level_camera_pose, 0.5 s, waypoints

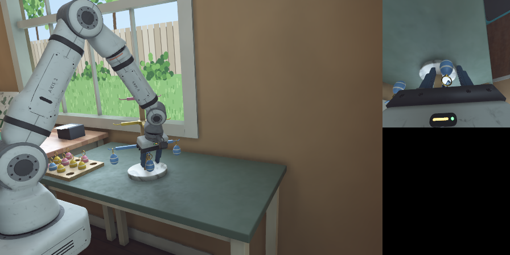R -183 380 1006, -22 93 31, -82 0 -58, 52. Camera 487, -1 24 97, 100 5 0
R454595501478593531418500442052

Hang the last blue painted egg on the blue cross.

R451579497482592535412500453052
